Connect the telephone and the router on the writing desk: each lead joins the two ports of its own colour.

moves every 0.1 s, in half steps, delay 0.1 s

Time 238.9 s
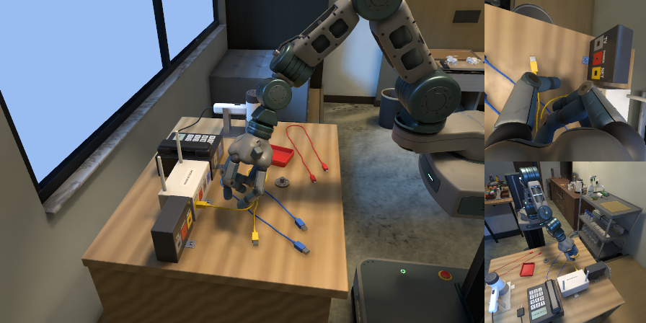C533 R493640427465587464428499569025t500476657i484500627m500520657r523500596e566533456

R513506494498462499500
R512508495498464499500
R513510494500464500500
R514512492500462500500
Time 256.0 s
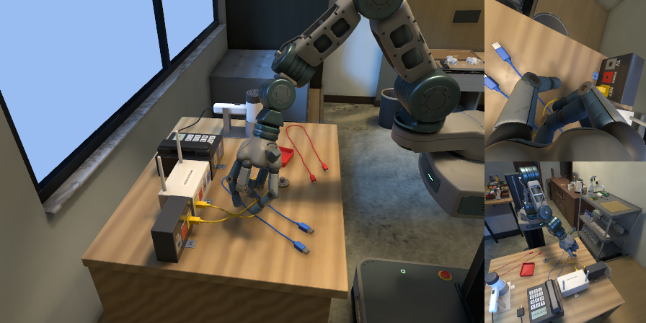C533 R500639421473587458415500553027t500476658i484500627m500522658r523500596e567532456

R519502507498462499500
R520502505500462500500
R520502505500462500500
R520504505500462500500
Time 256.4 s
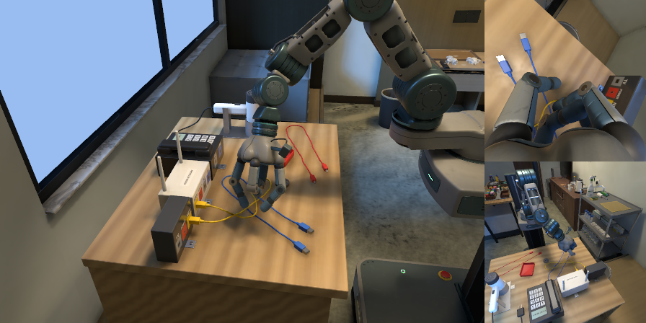C533 R505640422486587452404500527027t500476658i484500627m500522658r523500596e564534461

R522504506500462500500
R523504504501462498500
R521504503499462497500
R520508505498462499500
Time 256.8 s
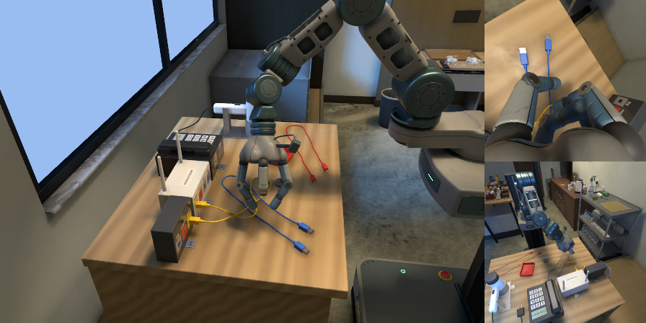C533 R510640423498587451400500503027t500476658i484500627m500522658r523500596e561536463

R522508506500462500500
R526508503500462500500
R524510502500462500500
R525512505500462500500
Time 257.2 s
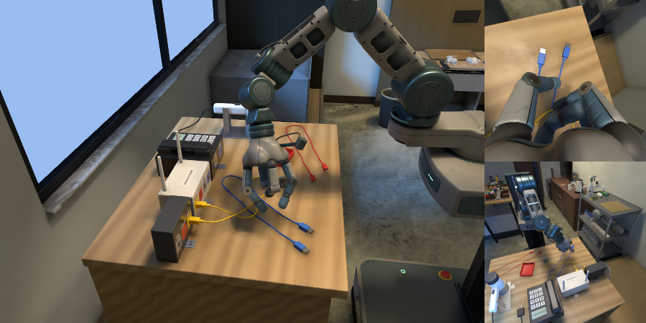C533 R516642424514587452404500471027t500476658i484500627m500522658r523500596e558540465

R525514505500462500500
R528516504500462500500
R528520504501462498500
R528522504501464498500
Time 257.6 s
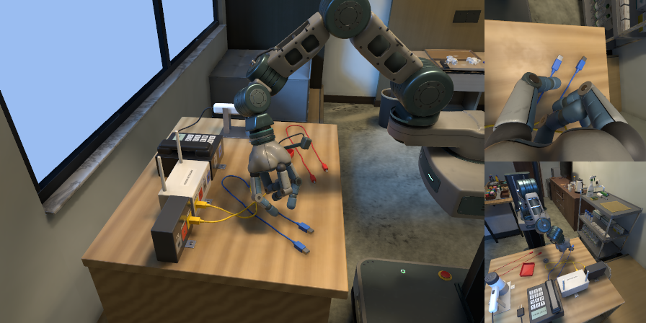C533 R522646425527587458416500445027t500476658i484500627m500522658r523500596e555543464

R526522503500470500500
R522520501500476500500
R517516503500484500500
R511510502500492500500
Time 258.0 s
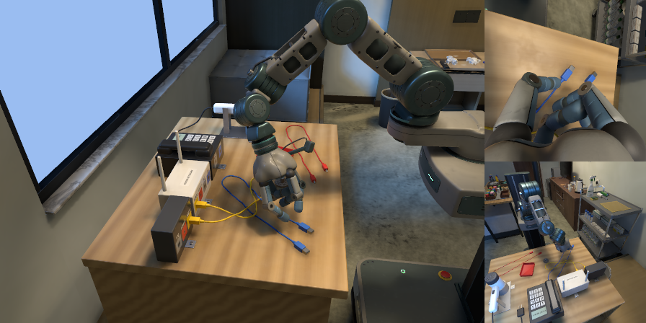C533 R527650426536587465430500429027t500476658i484500627m500522658r523500596e552546462

hold
hold
hold
Rm500498500
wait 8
R512502491
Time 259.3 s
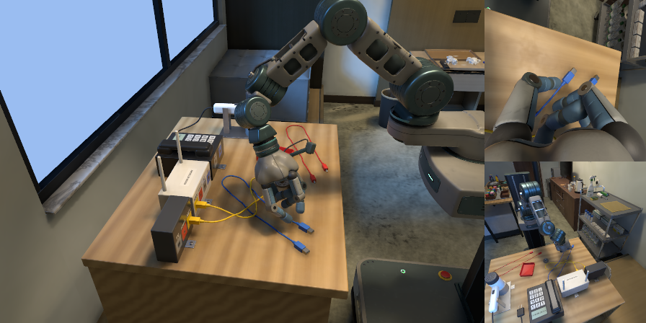C533 R528651426536587465431500428026t500476658i484500627m500520658r523500596e552546462

R524506482502502501500
R523514481
R513524489500502500500
R504526498
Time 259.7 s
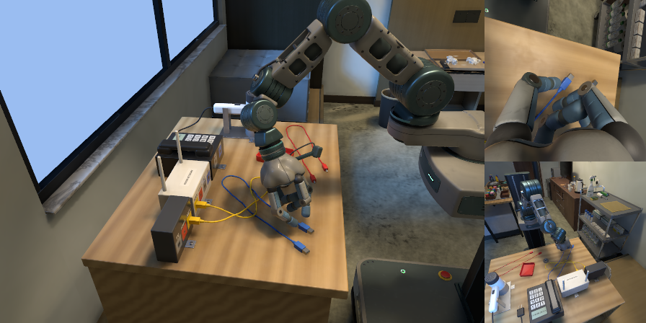C533 R532652423535587466430500428025t500476658i484500627m500520658r523500596e553544460

R502520501
R500510500
R500506500
hold
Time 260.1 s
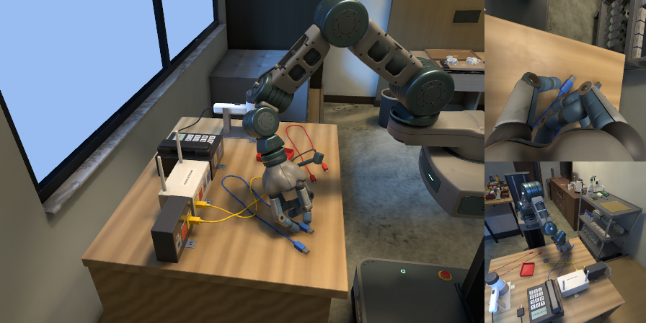C533 R532656423536587465430500428025t500476657i484500627m500520658r523500596e552546460

Rt500499500m500499500
Rt500510500m500492500
Rt500518497m500486496
Rm500488496
Rt500507499m500495498
Rt500503500m499494497
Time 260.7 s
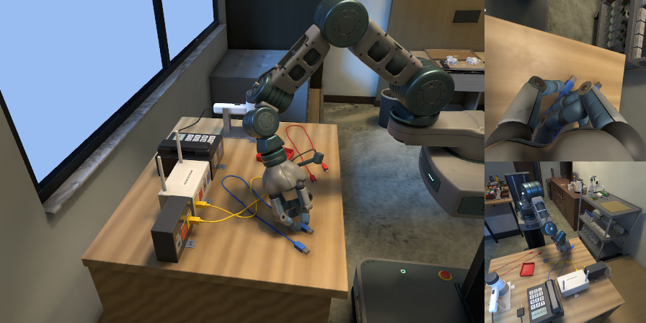C533 R532656423536587465430500428010t500486658i484500627m500515657r523500596e552546460

Rt500502500m499493497
Rt500501500m499493497
Rm499494498
Rt499500500m499494498
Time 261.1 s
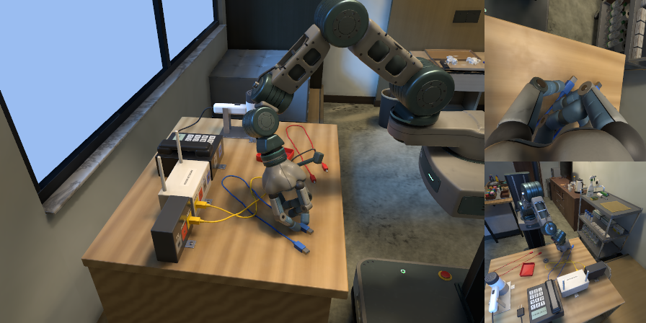C533 R532656423536587465430500428011t500486658i484500627m500516658r523500596e552546460

Rm499493498
Rt500500501m499494498
Rt500500501m499495498
Rt500499501m499496498
Rt500509496m500485494
Rm500481490
hold
Rm500483490
hold
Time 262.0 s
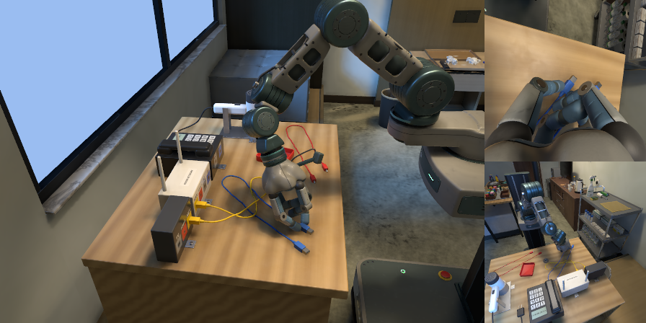C533 R532656423536587465430500428010t500485659i484500627m500514658r523500596e552546460

Rt500508496
hold
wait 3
R496490502500504500500
R493468508500508500500
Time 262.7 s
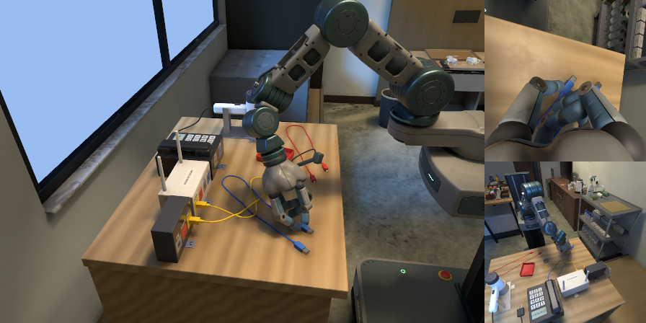C533 R532656423536587465430501429010t500485658i484500627m500514658r523500596e552546460

R488440514499510502500
R484424519499514502500
R478426526500524500500
R472438532499532497500
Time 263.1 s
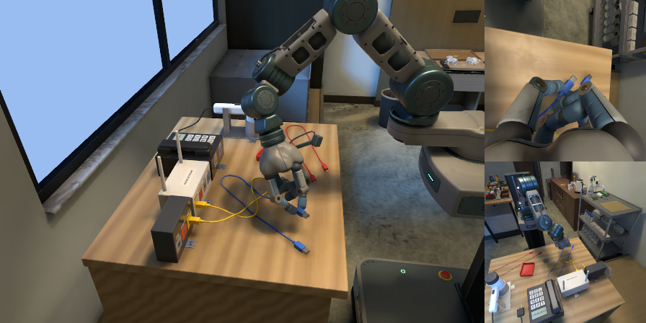C533 R529643426531587462423500436010t500485659i484500627m500513658r523500596e557540463

R469456538499536497500
R470474536500538500500
R471486534500538500500
R471494534498538499500
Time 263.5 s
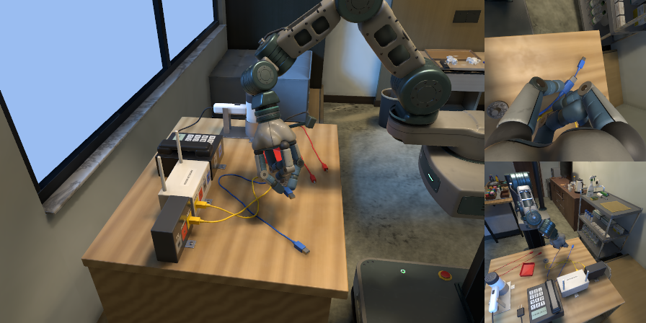C533 R522634433521587455409500459010t500485659i484500627m500513658r523500596e562536469

R471498534498538499500
R472500532500538500500
R473500531500538500500
R474500533500538500500
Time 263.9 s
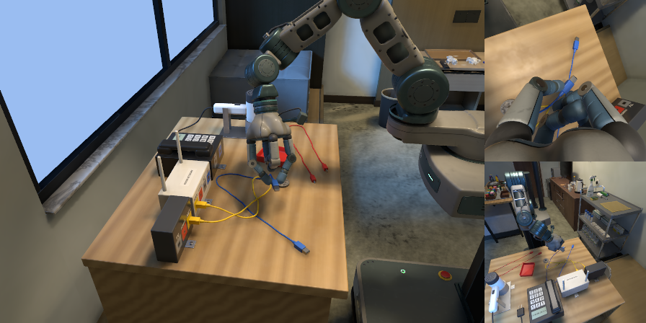C533 R516634440508587451401501486010t500485659i484500627m500513658r523500596e564535474

R474500536500538500500
R476500537502538501500
R477500535501538503500
R479500536500540500500
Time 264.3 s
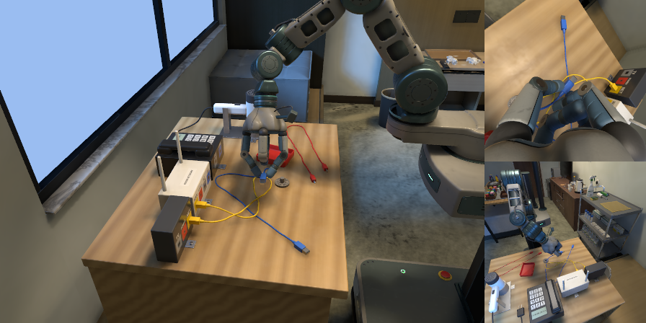C533 R510634447494587451401501514010t500485659i484500627m500513658r523500596e567533477

R481498537500540500500
R482500538500538500500
R486500540500538500500
R488500541500538500500
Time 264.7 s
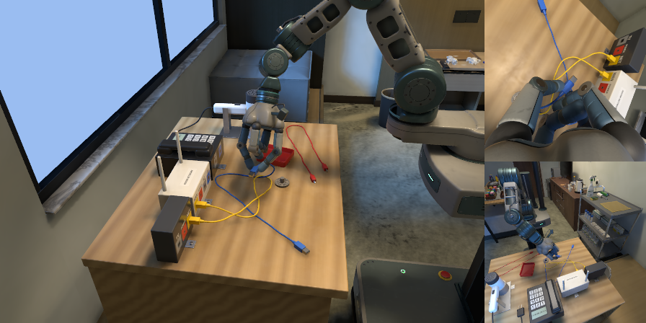C533 R506634456480587454409501542010t500485659i484500627m500513658r523500596e570532479

R489500542500538500500
R491500543500538500500
R493500544500538500500
R494500545500538500500
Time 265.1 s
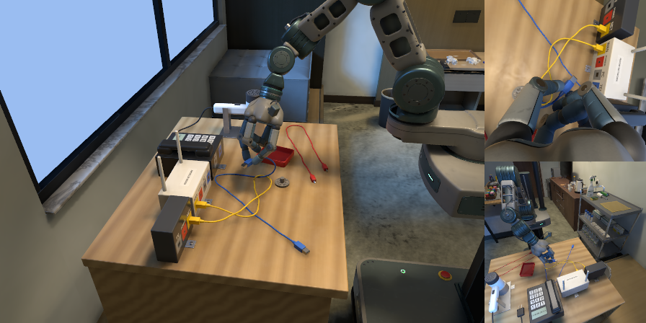C533 R503634465468586461425502566010t500485659i484500627m500513658r523500596e573530480

R496498546502538501500
R497500549502538501500
R500500548500538500500
R499500550500538500500
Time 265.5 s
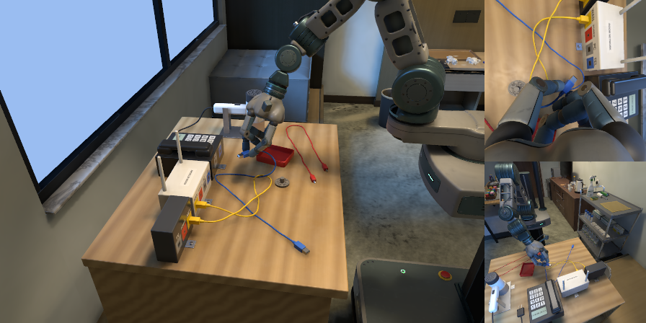C533 R502634474459586471443501582010t500485659i484500627m500513658r523500596e577528480

R499500550501538498500
R499502550501538498500
R496508546500538500500
R491512543500538500500
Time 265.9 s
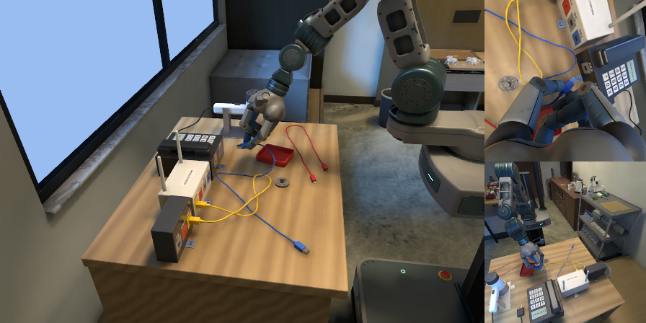C533 R501634487453587485472502596010t500485659i484500627m500513658r523500596e579527480

R485520538500538500500
R480528535500538500500
R476538525502534501500
R474542517503530499500
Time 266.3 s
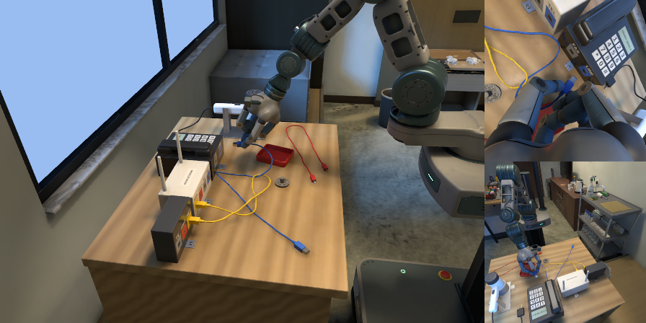C533 R498639495450587498499502600010t500485659i484500627m500513658r523500596e576529479

R474540508501522498500
R477532503500516500500
R487518502
hold
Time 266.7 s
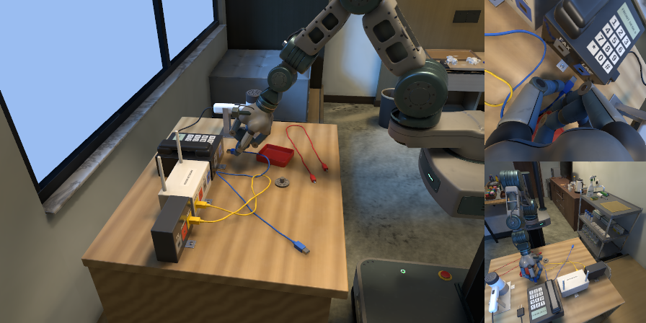C533 R493647497451587505514502599010t500485659i484500627m500513658r523500596e568534478

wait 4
R500500500
hold
hold
R489498503
R478498506499500502500
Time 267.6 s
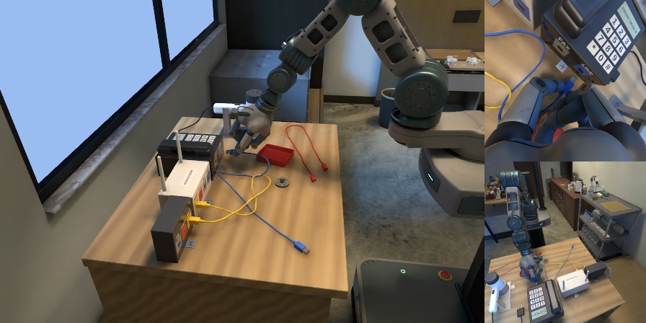C533 R493647497451587505514502599010t500485659i484500627m500513658r523500596e567534478

R475500507
R479500504
R483498502
R487500502
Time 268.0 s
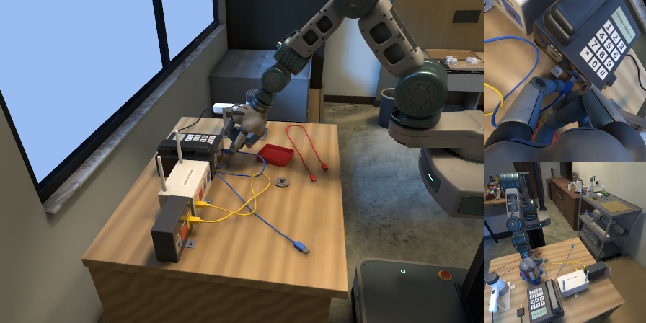C533 R488647498450587505514502599010t500485659i484500627m500513658r523500596e565536479

R486502504
R484502504
hold
hold
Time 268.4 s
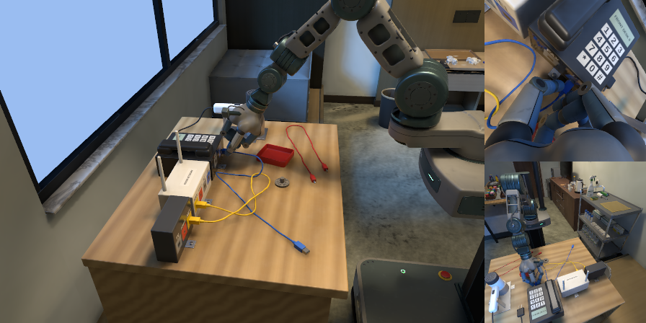C533 R486648499451587505514502599009t500485659i484500627m500513657r523500596e563537479

hold
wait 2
Rt500486499m500508500
Rt500488497
Rt500488497m500508500
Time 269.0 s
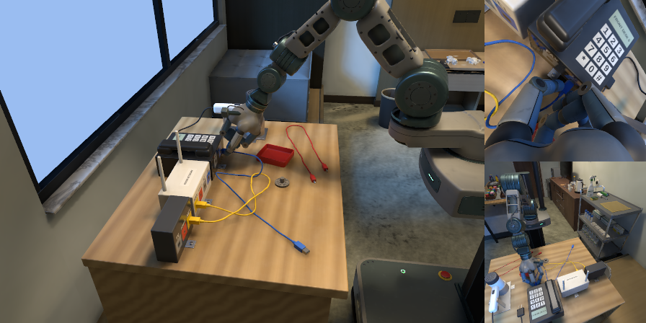C533 R486647499451587505514502599011t500483658i484500627m500513657r523500596e563537479

Rt500493499m500507500
Rt500500501m500502500
Rt500503502m500500501
Rt500505501
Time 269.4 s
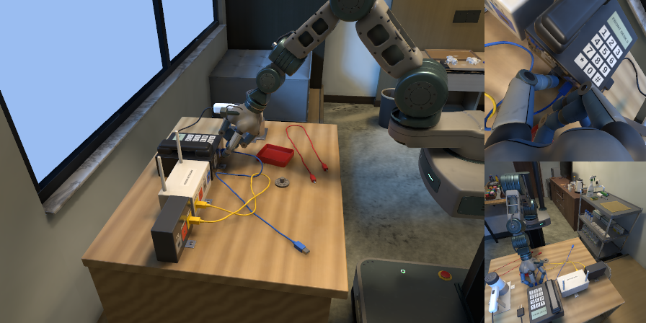C533 R485647499450587505514502599032t500470656i484500627m500522657r523500596e563538479

R500500500
Rm500499500
hold
hold
R508502498500502500500
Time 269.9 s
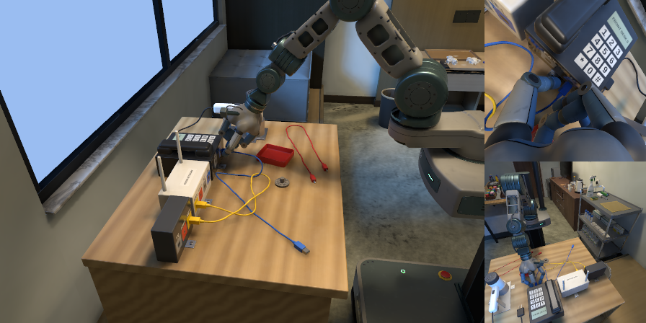C533 R485647499450587505514502599026t500475657i484500627m500520658r523500596e563538479

R516504496503502499500
R520506493504502500500
R517504494504502500500
R511502497
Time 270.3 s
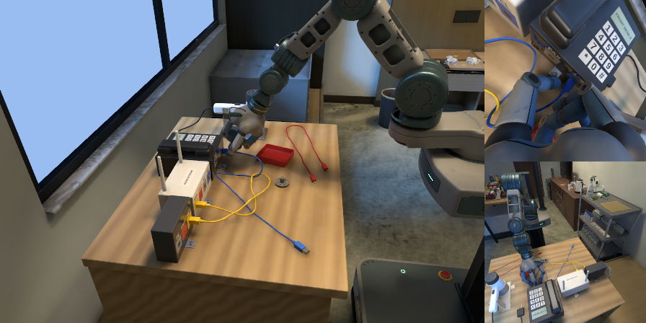C533 R488648498450587507515501599026t500475657i484500627m500520658r523500596e564537478

hold
hold
hold
Rt500513500m500491500
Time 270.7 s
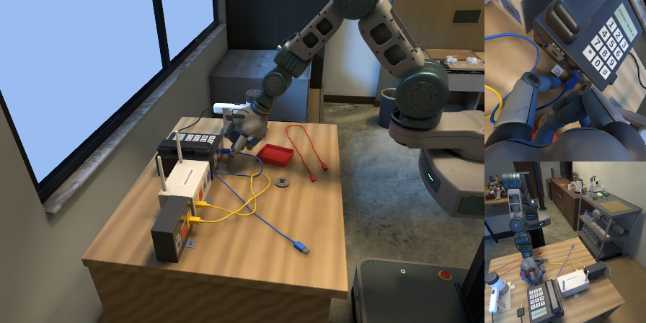C533 R489649498450586508516500599026t500475657i484500627m500520658r523500596e564536477

hold
hold
hold
Rt500502500
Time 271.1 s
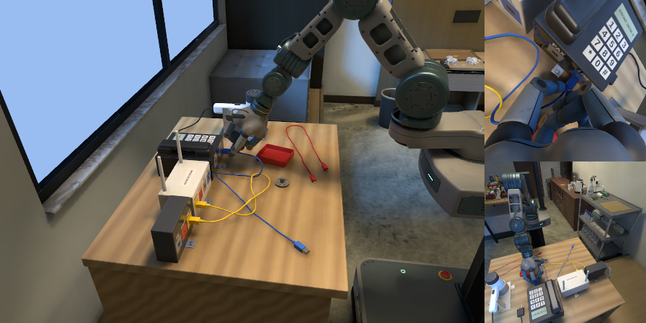C533 R489649498450586508516500599006t500487658i484500627m500512658r523500596e564536477

Rt500502500
Rt500503500
hold
Rt500502499
Rm500498499
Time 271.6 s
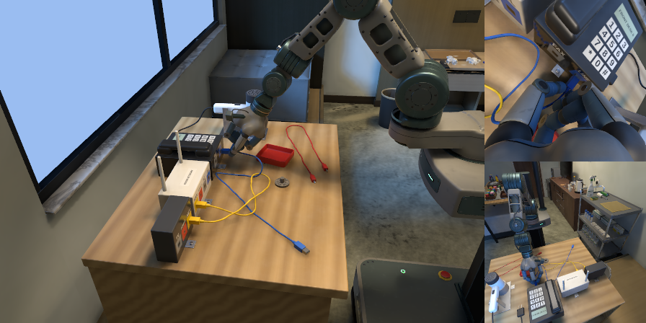C533 R489649498450586508516500599004t500489658i484500627m500512658r523500596e564536477

Rt500500498
Rm500497498
Rt500499498m500496498
R495500501m500496498
R488500500
R485498503
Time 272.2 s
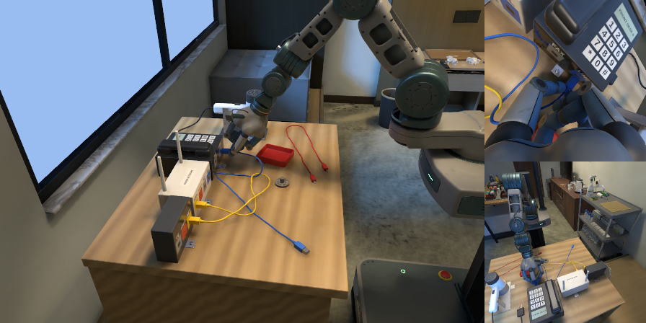C533 R489649498451587508516500599004t500488656i484500627m500511657r523500596e564537477

R483498502t500501502m500502501
R479498504t500503503m500503502
R476498502t500505503m500505503
R482498503t500503503m500504503
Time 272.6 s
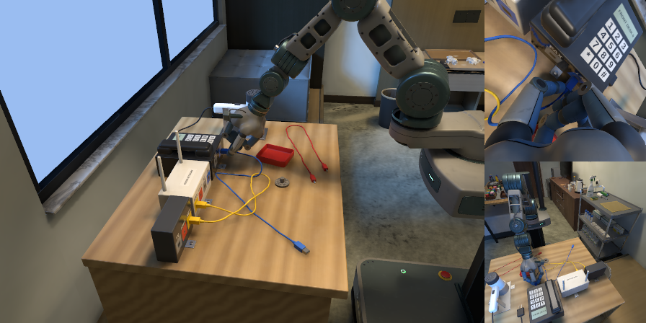C533 R487649498451587508516500599004t500488657i484500627m500511657r523500596e563537477

hold
Rt500498500m500500501
hold
hold
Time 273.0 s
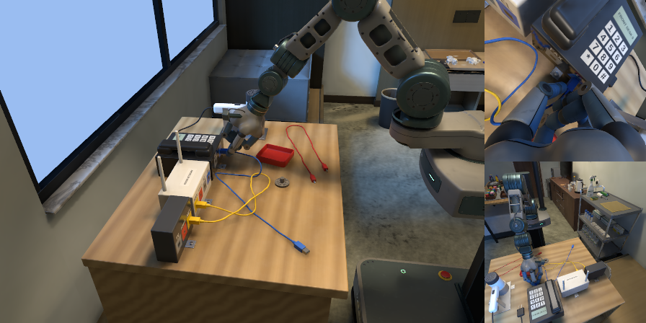C533 R487648498452587508516500599004t500491660i484500627m500514659r523500596e563537477

R481500505
hold
hold
R487500502
R493500500
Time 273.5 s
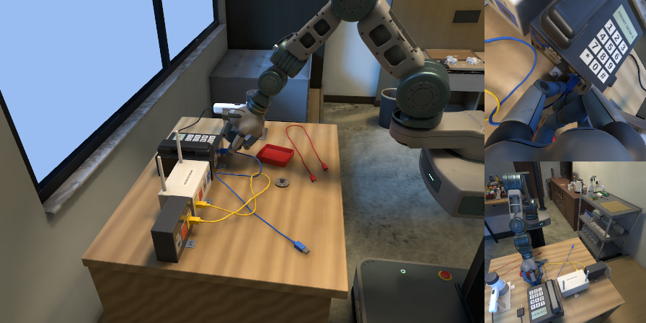C533 R487649498452587508516500599004t500489659i484500627m500512659r523500596e563538477

R497500501
R502500501t500498497m500498497
R502500501t500497496m500498497
Rt500495496m500499497
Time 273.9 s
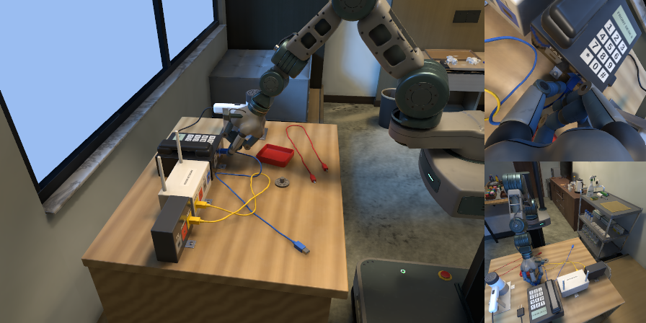C533 R487648498451587508516500599005t500489659i484500627m500513659r523500596e564537477

R501500498t500498498m500498497
Rt500501501m500497498
Rt500503502m500496499
Rt500503502m500496501
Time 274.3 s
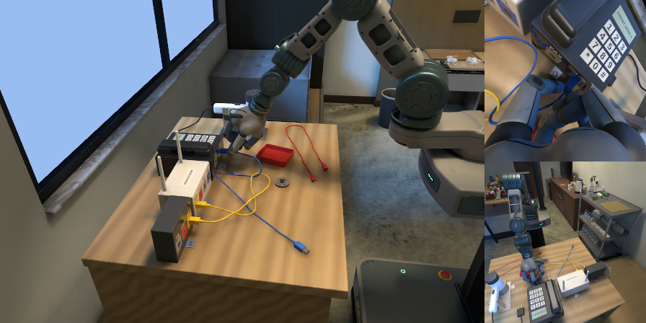C533 R488649498450586508516500599007t500486655i484500627m500512656r523500596e564537477

Rt500489501m500508500
hold
Rm500508500
Rm500508500
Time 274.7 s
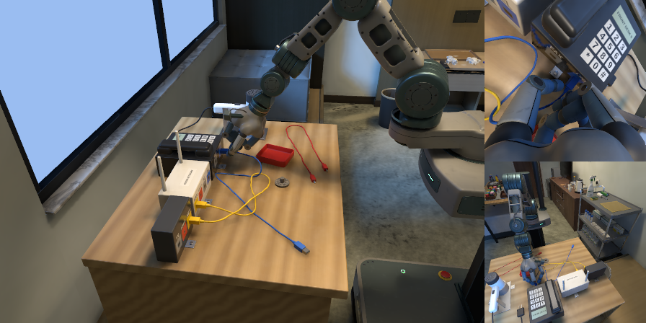C533 R488648498450586508516500599017t500480657i484500627m500516656r523500596e564537477

Rm500503501
Rm500501501
hold
hold
Rm500499500
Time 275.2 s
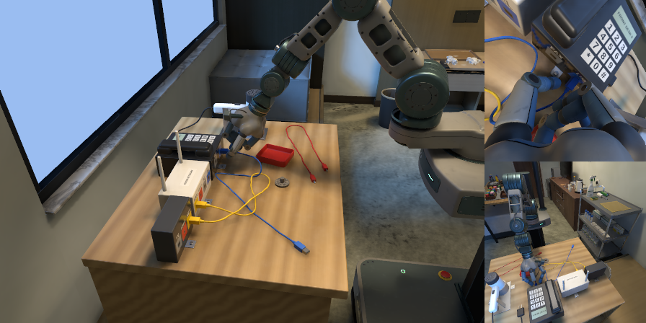C533 R488649498450586508516500599026t500476657i484500627m500521658r523500596e564537477

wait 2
R510484499
R521466496
R532452484500490500500
R536452470500478500500
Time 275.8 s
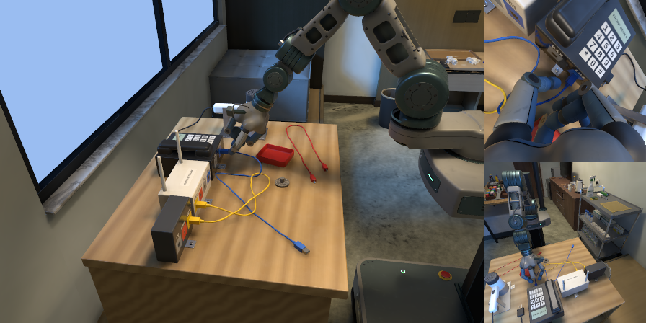C533 R491644497450586508515500599026t500476657i484500627m500520657r523500596e567534476

R533468464500470500500
R525486457498464499500
R517498454499460497500
R516502456501460498500
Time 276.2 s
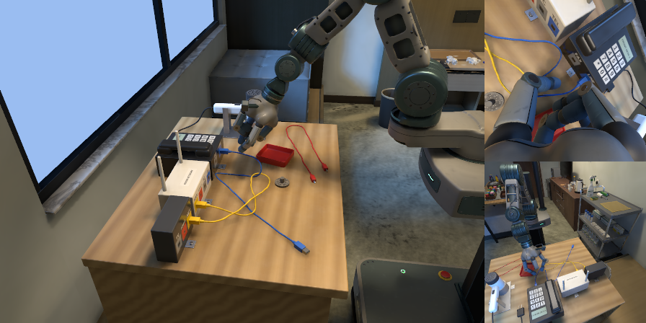C533 R497638488450586496492500600026t500476657i484500627m500520657r523500596e575529475

R516502456500462500500
R517502454498462499500
R516502456498460499500
R514502455500460500500
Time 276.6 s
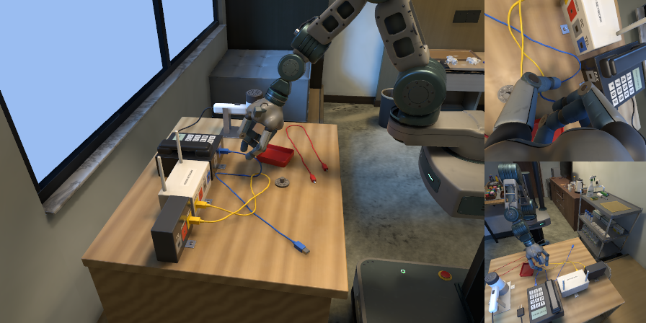C533 R500638478453587482464500593026t500476657i484500627m500520657r523500596e576528477

R514502455500462500500
R515502453498462499500
R516502456498460499500
R515502458500460500500
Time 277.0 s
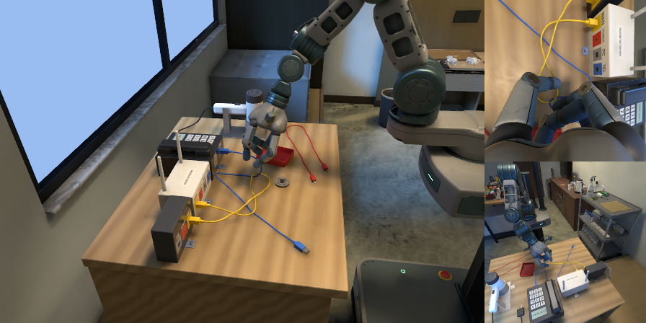C533 R504639468461587470439500579026t500476657i484500627m500520657r523500596e575528478

R514502455500462500500
R515502453498462499500
R515502453498460499500
R514502455500460500500
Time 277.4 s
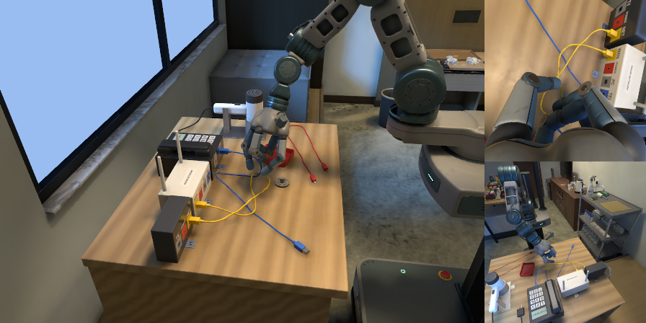C533 R508639458471587460419500558026t500476657i484500627m500520657r523500596e573530478

R515504453500462500500
R514502455500462500500
R514502455498462499500
R514502452498462499500
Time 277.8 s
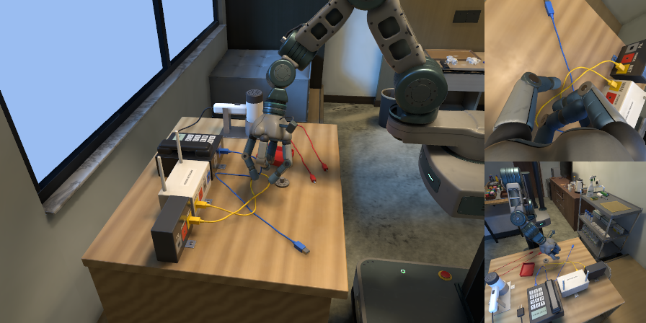C533 R511640448483587453405500533026t500476657i484500627m500520657r523500596e570531477

R514502452500462500500
R515502453500460500500
R514502455500460500500
R514504452500462500500
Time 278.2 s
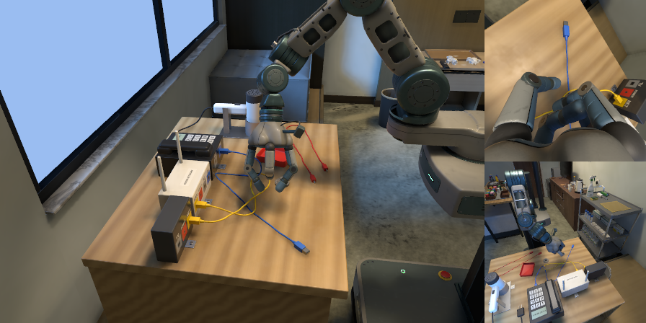C533 R515640438498587450400500504026t500476657i484500627m500520657r523500596e565534474

R514504452500462500500
R515508451500462500500
R515512451500462500500
R516514449498462499500
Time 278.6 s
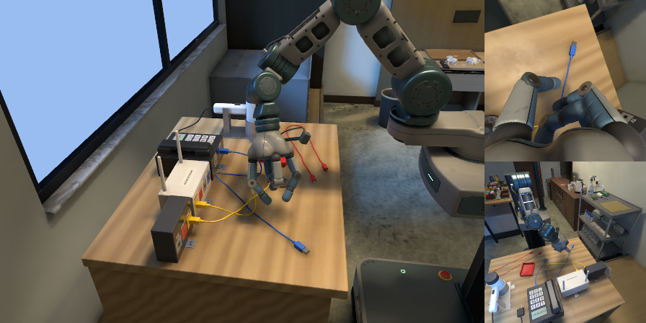C533 R518642428512587452403500476026t500476657i484500627m500520657r523500596e561537468

R517518450498460499500
R516524452500462500500
R514526452500464500500
R514526455500468500500
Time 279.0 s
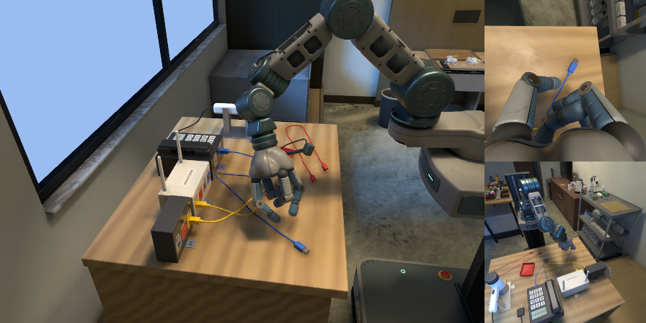C533 R522646418526586457414500449026t500476657i484500627m500520657r523500596e555542461

R511524465500476500500
R508518475500484500500
R504510489500492500500
hold
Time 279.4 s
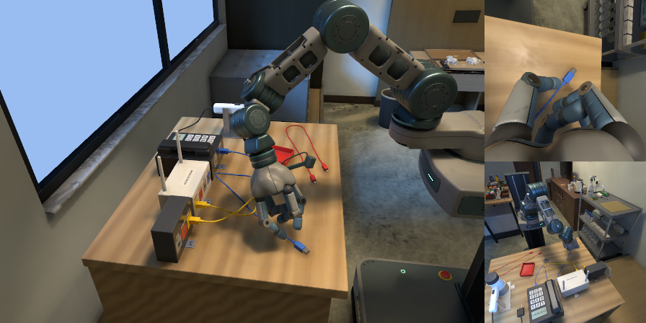C533 R524650411533586462423500436026t500476657i484500627m500520657r523500596e551548454

R500500500
hold
hold
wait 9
R511502488
